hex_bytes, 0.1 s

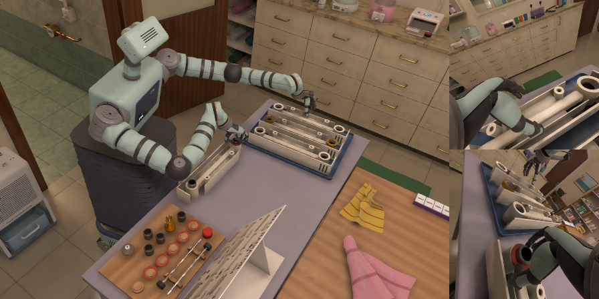R 91 1069 1157, 0 100 0, 100 0 7, 24, tips 13 14 91, 13 64 92, 5 38 53. L 437 1037 1348, 32 90 -30, -50 -11 -86, 66, tips 13 0 104, 18 -79 105, 3 -79 105. Base. Camera 1968, 3 69 72, 100 -4 0

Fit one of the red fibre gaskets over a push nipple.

800800800800800800AEB7FA7E78008008138008008008008008008008008008002E3800800800800800800800800800800800800
